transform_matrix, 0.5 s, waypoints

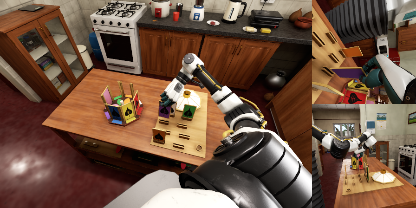R 406 -348 994, 40 41 -82, -64 77 7, 0, tips 15 37 124, 24 52 126, 5 53 125, -10 41 59, -21 39 54. Base. Head -35 50. Camera 54 -50 1542, 52 -37 -77, -58 -82 0
matrix: -0.656 -0.639 0.402 0.406 -0.498 0.766 0.406 -0.348 -0.568 0.066 -0.821 0.994; gripper: 0.000; thumb: 0.015 0.037 0.124; index: 0.024 0.052 0.126; middle: 0.005 0.053 0.125; ring: -0.010 0.041 0.059; little: -0.021 0.039 0.054
base: 0.000 0.000 0.000
head: -0.615 0.874

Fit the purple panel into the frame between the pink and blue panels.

matrix: -0.650 -0.644 0.403 0.424 -0.498 0.762 0.414 -0.333 -0.574 0.068 -0.816 1.090; thumb: 0.017 0.053 0.118; index: 0.022 0.044 0.122; middle: 0.005 0.045 0.121; ring: -0.010 0.042 0.056; little: -0.021 0.040 0.052
head: -0.608 0.873
